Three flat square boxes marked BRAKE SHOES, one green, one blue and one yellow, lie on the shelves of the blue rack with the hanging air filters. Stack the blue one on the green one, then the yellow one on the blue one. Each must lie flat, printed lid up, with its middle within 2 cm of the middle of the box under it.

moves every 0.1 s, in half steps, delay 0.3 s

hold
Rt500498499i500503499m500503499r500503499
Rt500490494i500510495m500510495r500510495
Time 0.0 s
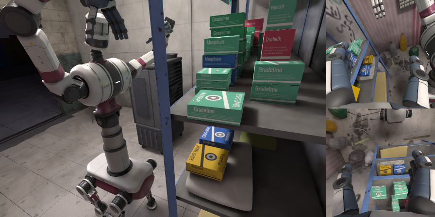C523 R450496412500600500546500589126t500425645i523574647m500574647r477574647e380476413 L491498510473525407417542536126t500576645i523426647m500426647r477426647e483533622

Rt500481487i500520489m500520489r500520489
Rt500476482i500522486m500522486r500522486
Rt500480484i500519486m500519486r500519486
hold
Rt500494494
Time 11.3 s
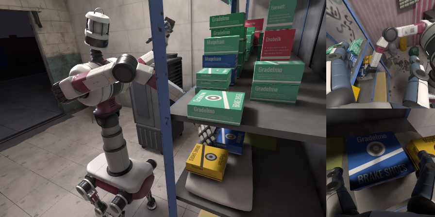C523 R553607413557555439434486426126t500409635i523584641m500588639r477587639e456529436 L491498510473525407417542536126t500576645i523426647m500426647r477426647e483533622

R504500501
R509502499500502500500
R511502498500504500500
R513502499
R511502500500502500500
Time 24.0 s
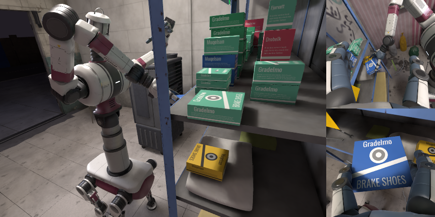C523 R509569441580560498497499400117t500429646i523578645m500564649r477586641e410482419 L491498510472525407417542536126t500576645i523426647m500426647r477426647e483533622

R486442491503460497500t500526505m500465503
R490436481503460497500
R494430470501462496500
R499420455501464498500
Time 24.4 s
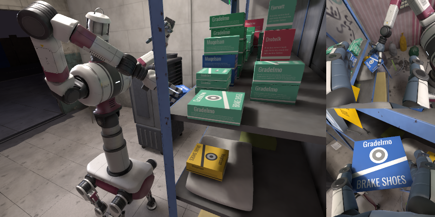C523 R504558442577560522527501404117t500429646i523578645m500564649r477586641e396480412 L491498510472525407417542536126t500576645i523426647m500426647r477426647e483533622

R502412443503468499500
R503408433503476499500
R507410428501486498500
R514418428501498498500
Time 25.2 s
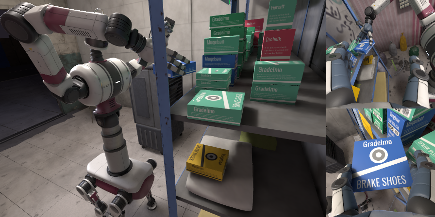C523 R504525420566557549558501419117t500430646i523578645m500565649r477586641e388482405 L491498510473525407417542536126t500576645i523426647m500426647r477426647e483533622

R540472432500536500500e532488535
R542480437500540500500e538484548
R540486442497540501500e540486549
R538492448497540501500e542488554
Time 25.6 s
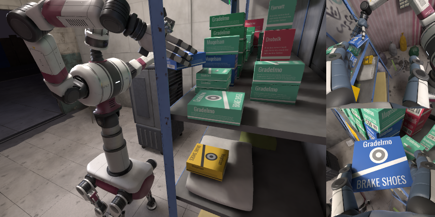C523 R511516405573556538545501411117t500430646i523578645m500565649r477586641e391481407 L491498509473525407417542536126t500576645i523426647m500426647r477426647e483533622

R536494449500540500500e544490554
R536496454500542500500m500466503e546494555
R534498455499542497500e551500559
R530500460499538497500e548504556
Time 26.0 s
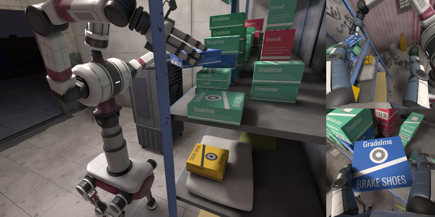C523 R519514393580558516518501402117t500430646i523578645m500565649r477586641e400479417 L491498509473525407417542536126t500576645i523426647m500426647r477426647e484533622

R525502462499534497500
R519500466499528497500
R513502475499522497500
R507502486498514499500
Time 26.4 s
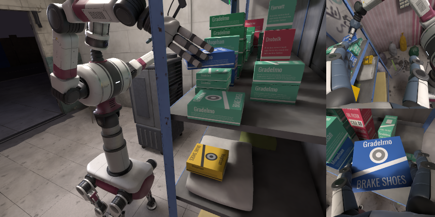C523 R526513383582557493490501400117t500430646i523578645m500565649r477586641e410479429 L491498510473525407417542536126t500576645i523426647m500426647r477426647e484533621

hold
hold
hold
hold
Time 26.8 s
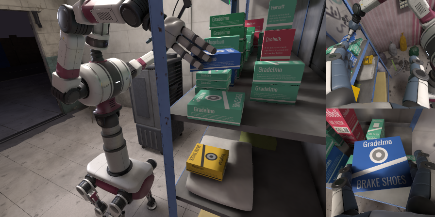C523 R529514379581556482477501403117t500430646i523578645m500565649r477586641e416480434 L491498509473525407417542536126t500576645i523426647m500426647r477426647e483533622

R506500489501508498500
R511506476503518499500t500527506m500467503
R512516462502526501500
R510526457500530500500
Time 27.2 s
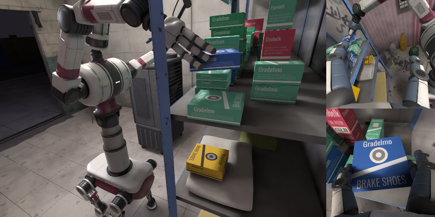C523 R529514378580556481476501403117t500430646i523578645m500565649r477586641e416480434 L491498509473525407417542536126t500576645i523426647m500426647r477426647e483533622

R504536455500530500500
R498542459499528502500
R495546462499526502500
R493548468499522502500
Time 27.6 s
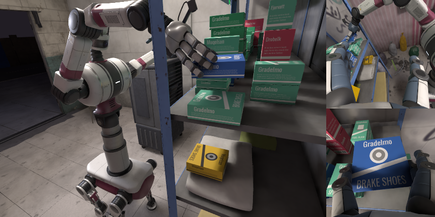C523 R531518370575557467459502409117t500430646i523578645m500565649r477586641e423484437 L491498509473525407417542536126t500576645i523426647m500426647r477426647e483533622

R492540476499518502500
R492530482500512500500
R495516492500506500500
hold
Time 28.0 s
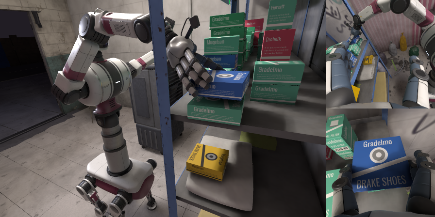C523 R530528362568558455444501417117t500430646i523578645m500565649r477586641e430489441 L491498510473525407417542536126t500576645i523426647m500426647r477426647e483533622

hold
R500500500
hold
Rt500514504m500484503r500497502
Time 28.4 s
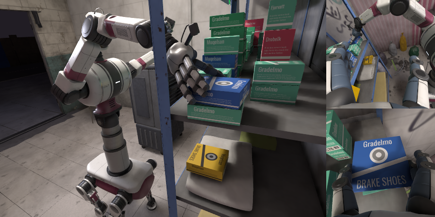C523 R529531360566558452440501420117t500430646i523578645m500565649r477586641e432491442 L491498510473525407417542536126t500576645i523426647m500426647r477426647e483533622

Rt500501500m500500501r500500501
Rt500499500m500501500r500499500
Rt500499501m500501501
Rr500496502
hold
R502502501r500499501
R503502503t500504502m500497501
R504494506498500499500t500505502m500496501r500497502
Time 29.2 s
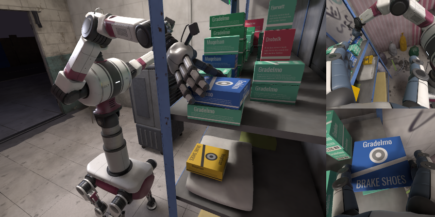C523 R529531360566558452440501420126t500424645i523578645m500569648r477587640e432490442 L491498510473525407417542536126t500576645i523426647m500426647r477426647e483533622

R503480503497500497500t500505502r500496502
R502466505493498495500t500506501m500496501
R504462508491496497500t500505501m500497501r500497502
R506466517492488499500t500499500i500505498m500501500r500503498
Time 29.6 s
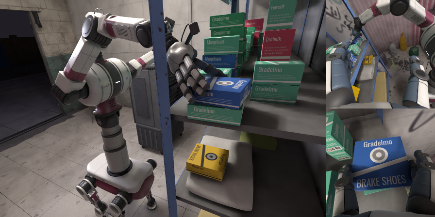C523 R529530361566557452440501420125t500426646i523578645m500569648r477587640e432491442 L491498509473525407417542536126t500576645i523426647m500426647r477426647e483533622

R512470530491480501500t500496499i500514492m500505499r500511493
R511474538496474500500t500495498i500519489m500506498r500513491
R509478546503468499500i500516489m500505498r500511492
R502482548508464496500i500511492r500508494
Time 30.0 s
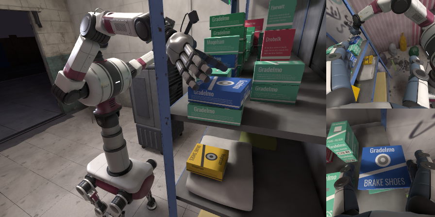C523 R531523363570553453445497416120t500429647i523580644m500567649r477586641e430489443 L491498510473525407417542536126t500576645i523426647m500426647r477426647e483533622

R495488549508462496500t500498499i500504497m500502499r500506495e440472442
R487494553506460500500e438476443
R479498558504460501500i500504496
R474506565500462500500
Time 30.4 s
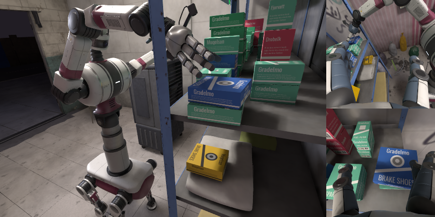C523 R532519373579553470466499406126t500425645i523597634m500573647r477600632e422483438 L491498510472525407417542536126t500576645i523426647m500426647r477426647e483533622

R469518572496466499500
R469528572497472497500
R472538564498478493500
R476544555502488490500
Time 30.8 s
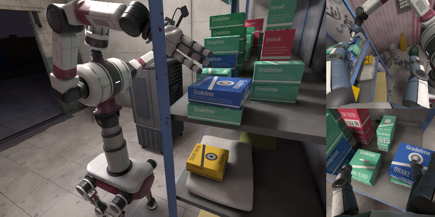C523 R528519387585553493492500400126t500425645i523601630m500574647r477602629e410479428 L491498510472525407417542536126t500576645i523426647m500426647r477426647e483533622

R476548547504496489500
R470550547504508489500
R461552548501520492500
R451556546498528495500
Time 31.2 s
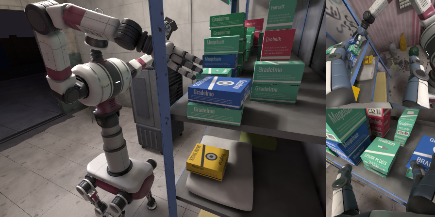C523 R523526399587549503504498400126t500424645i523602629m500574647r477602629e398477420 L491498510472525407417542536126t500576645i523426647m500426647r477426647e483533622

R447560540498534499500
R449572528501538503500
R457586518506538507500
R470600506509534510500
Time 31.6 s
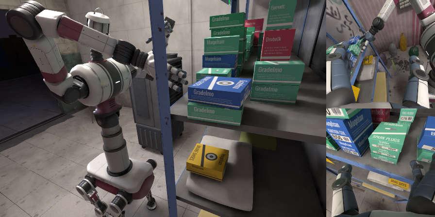C523 R513538409590543490489499401126t500424645i523602629m500574647r477602629e390479410 L491498510472525407417542536126t500576645i523426647m500426647r477426647e483533622

R484608490508528514500
R498612476504522512500
R512610466503514510500
R525604460500510506500e577560464
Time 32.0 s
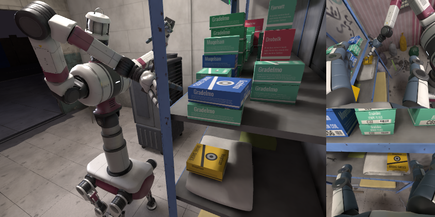C523 R505556412582548469464502407126t500424645i523602629m500574647r477602629e395480411 L491498510473525407417542536126t500576645i523426647m500426647r477426647e483533622

R532600454499506504500e573570459
R536592456497504501500e563572461
R537580456e553568466
R536564460500502500500e541558475
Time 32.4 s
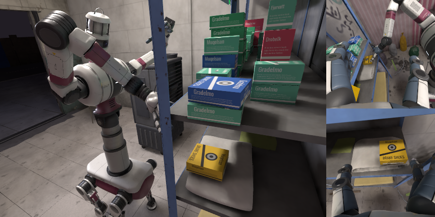C523 R508579404576553462455500411126t500424645i523602629m500574647r477602629e411489407 L491498510473525407417542536126t500576645i523426647m500426647r477426647e483533622

R532546465
R523530477
hold
R503502499
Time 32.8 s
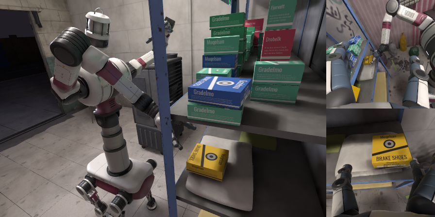C523 R516595396575553460453500412126t500424645i523602629m500574647r477602629e423503400 L491498509473525407417542536126t500576645i523426647m500426647r477426647e483533622

hold
hold
Rm500501500
Rt500495498m500505498
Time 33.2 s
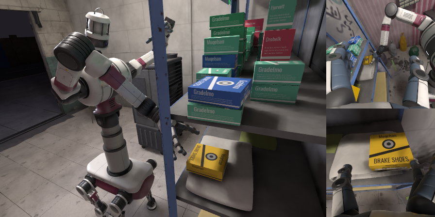C523 R518598394575553460453500412126t500424645i523602629m500574647r477602629e425507399 L491498510473525407417542536126t500576645i523426647m500426647r477426647e483533622

Rt500486492m500514493
Rt500478484m500521487
Rt500478482m500523484r500500499
hold
Rt500490491
hold
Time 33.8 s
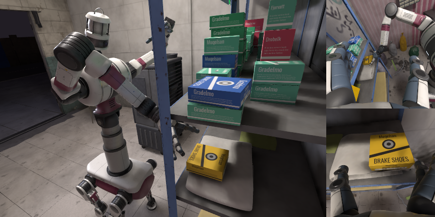C523 R518597393575553460453500412126t500414639i523602629m500586641r477602629e425507399 L491498510473525407417542536126t500576645i523426647m500426647r477426647e483533622

hold
R512510490501500503500
R523520479502500507500
R529528468502500511500
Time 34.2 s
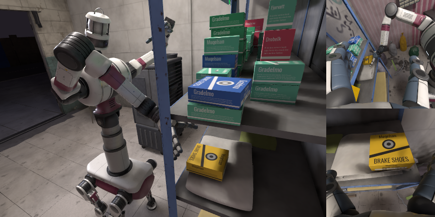C523 R518597393575553460453500412126t500399626i523602629m500601629r477600630e425507399 L491498510473525407417542536126t500576645i523426647m500426647r477426647e483533622

R531528462502500511500
R528522459505500510500
R525516462507500509500
R521510467509500505500e510512502
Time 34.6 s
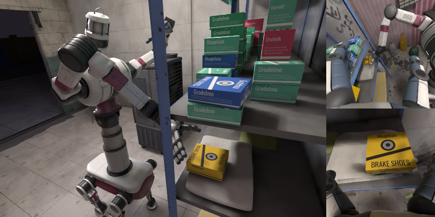C523 R522601390572557461453498412126t500398625i523602629m500601629r477600630e428509401 L491498510473525407417542536126t500576645i523426647m500426647r477426647e483533622

R515508476506500502500e507512498
R509504486504500501500e503508497
hold
hold
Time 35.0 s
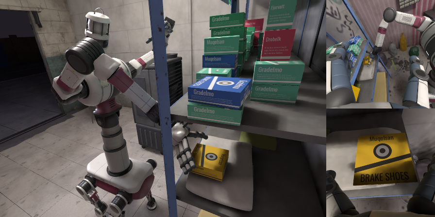C523 R527605382569563464453500412126t500398625i523602629m500601629r477600630e432511402 L491498510473525407417542536126t500576645i523426647m500426647r477426647e483533622

hold
hold
Rt500501501m500500501
Rt500507507m500493506r500502499
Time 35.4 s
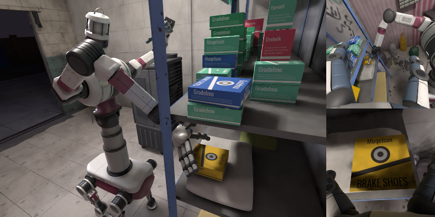C523 R529605380568564465453501411126t500398625i523602629m500601629r477600630e432512402 L491498510473525407417542536126t500576645i523426647m500426647r477426647e483533622

Rt500516514m500482512r500501500
Rt500522517m500476515r500499501
Rt500521515m500479512r500500501
Rr500501500
Rm500494503
hold
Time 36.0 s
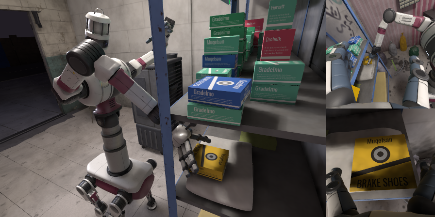C523 R529605380568564465453501412126t500409636i523602629m500587640r477602630e432512402 L491498510473525407417542536126t500576645i523426647m500426647r477426647e483533622

Rt500503501m500498501
Rt500511504i500498502m500484505r500499501
Rt500520506i500495504m500467507r500496503
Rt500527507i500494505m500455506r500493506
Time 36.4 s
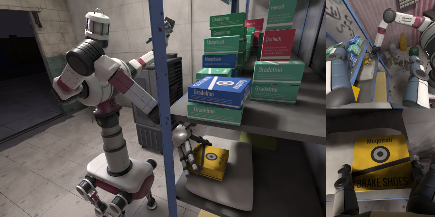C523 R529605380568564465453501412126t500422645i523602629m500576646r477603629e432512402 L491498510473525407417542536126t500576645i523426647m500426647r477426647e483533622

Rt500526506i500494505r500494505
Rt500525505i500494505m500460504r500494505
Ri500493505r500494505
Ri500493504m500460503r500493505
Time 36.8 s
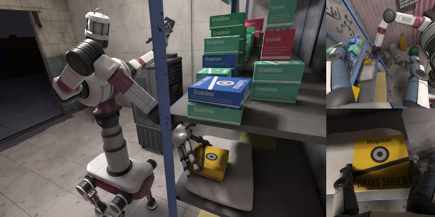C523 R528605380568564465453501412120t500429647i523598633m500567648r477598633e432512402 L491498510473525407417542536126t500576645i523426647m500426647r477426647e483533622

Ri500493504
Ri500493504r500494504
Ri500493504r500494504
R500498500i500493504m500462503r500494504
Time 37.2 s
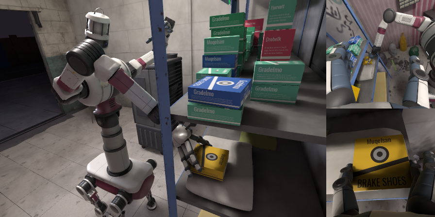C523 R529605380568564465453501412118t500430647i523589639m500566649r477594637e432512402 L491498510473525407417542536126t500576645i523426647m500426647r477426647e483533622

R500492500i500493503r500494504
R497484503
R492474505
R490474505
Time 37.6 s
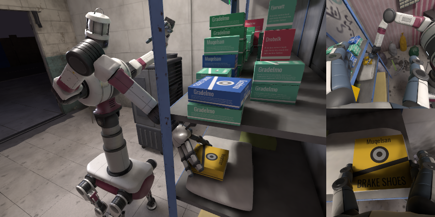C523 R528605380568564465453501412118t500430647i523582643m500566649r477591638e432512402 L491498510473525407417542536126t500576645i523426647m500426647r477426647e483533622

hold
R497496501
R500498500
hold
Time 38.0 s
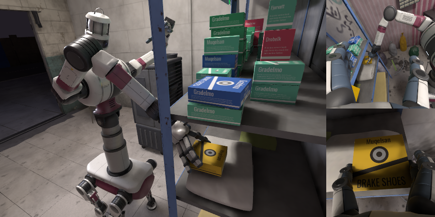C523 R527601381568564465453501411117t500430646i523577645m500565649r477591639e431509403 L491498510473525407417542536126t500576645i523426647m500426647r477426647e483533622

hold
hold
R489500517
R476500536499500497500
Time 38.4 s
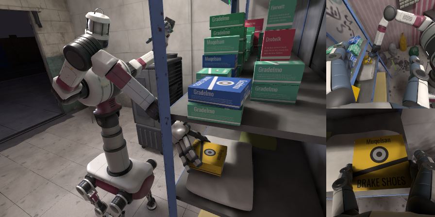C523 R527601381568564465453501412117t500430646i523577645m500565649r477591639e430508403 L491498510473525407417542536126t500576645i523426647m500426647r477426647e483533622

R465498553
R459496559501500496500
R457490565e479480499
R455480571502496501500e476470506
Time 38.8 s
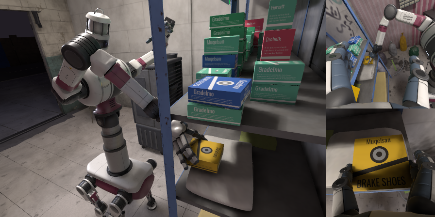C523 R524601386569563464453501412117t500430646i523577645m500565649r477591639e429507403 L491498510472525407417542536126t500576645i523426647m500426647r477426647e483533622

R453462575501490503500
R457442578500484504500
R462430574500476504500
R469426567500470504500
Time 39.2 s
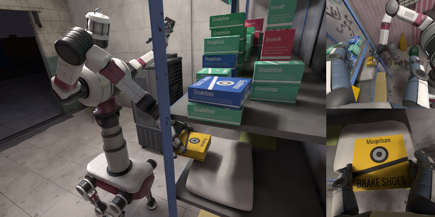C523 R515598400570563466455502411117t500430646i523577645m500565649r477591639e425503403 L491498509472525407417542536126t500576645i523426647m500426647r477426647e484533622

R474430554501464503500
R479438546501462503500
R482448538501462503500
R483452534501462503500
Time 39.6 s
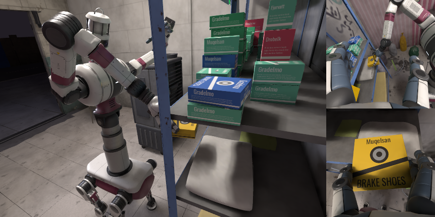C523 R507584415573565479471501404117t500430646i523577645m500565649r477591639e415489409 L491498510472525407417542536126t500576645i523426647m500426647r477426647e483533622

R482456532502460501500
R483458528502460501500
R485458524502462501500
R487454523500462500500
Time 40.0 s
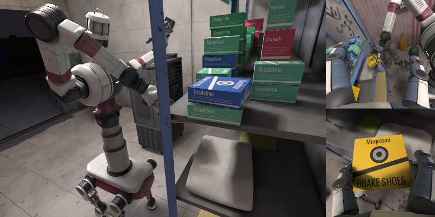C523 R503574423575566500499501400117t500430646i523577645m500565649r477591639e402483411 L491498510472525407417542536126t500576645i523426647m500426647r477426647e483533622

R488452521503462499500
R490448516503462499500
R495438507503464499500
R500426500503464499500e488494509
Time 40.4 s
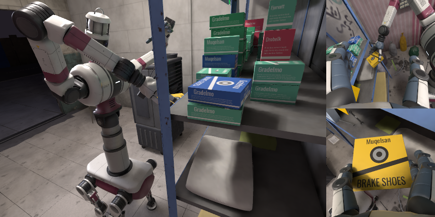C523 R500565429572566521527502404117t500430646i523577645m500565649r477591639e394480410 L491498510472525407417542536126t500576645i523426647m500426647r477426647e483533622

R506414489503468499500e495494509
R510404478503472499500e500498504
R514400467501480498500e506500502
R518402458501488496500
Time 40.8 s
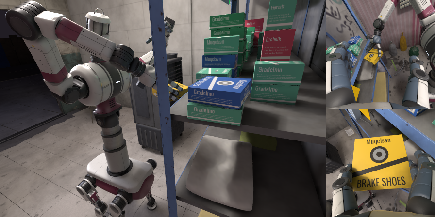C523 R499551430564565541551504414117t500430646i523577645m500565649r477591639e390480409 L491498510473525407417542536126t500576645i523426647m500426647r477426647e483533622

R522408453501498496500
R524418447501506496500
R527434444500514496500
R529448445500520496500
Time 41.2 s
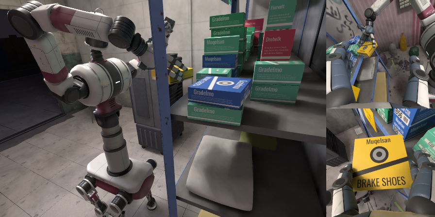C523 R502530423559564549562503421117t500430646i523577645m500565649r477591639e391479410 L491498510473525407417542536126t500576645i523426647m500426647r477426647e483533622

R530464441501528498500
R533476440500534500500
R534486442500538500500e528490540
R532492448500538500500
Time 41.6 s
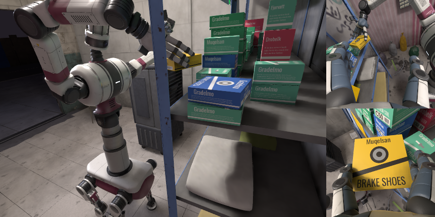C523 R508517411565563542553502415117t500430646i523577645m500565649r477591639e394479412 L491498509473525407417542536126t500576645i523426647m500426647r477426647e483533622

R530498453498538499500e528492545
R529502455498538499500e532494546
R528502459499536497500e534496542
R526500465499532497500e532498540
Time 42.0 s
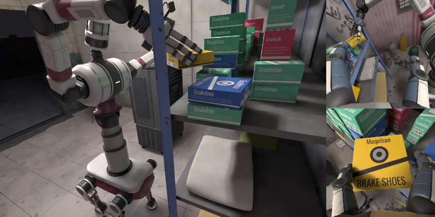C523 R515515399573564524529503404117t500430646i523577645m500565649r477591639e400478418 L491498510473525407417542536126t500576645i523426647m500426647r477426647e484533621

R521500472501526498500e533502538
R517498476501520498500
R511498487499512497500
Rt500525505m500464503
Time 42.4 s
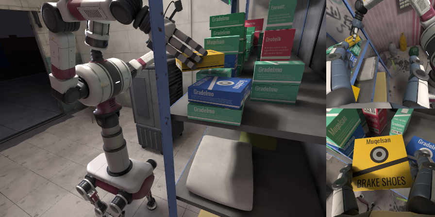C523 R521516390577563505505502400117t500430646i523577645m500565649r477591639e406478427 L491498509473525407417542536126t500576645i523426647m500426647r477426647e484533621

hold
R497498501500500500500
hold
hold
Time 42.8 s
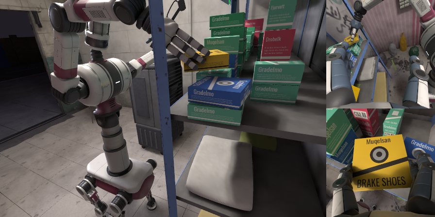C523 R523515388578562500498502400117t500430646i523577645m500565649r477591639e410478431 L491498509473525407417542536126t500576645i523426647m500426647r477426647e483533622

R509500486501508498500
R520500473501516498500
R526500463500522500500
R528498459500526500500
R522498457500530500500
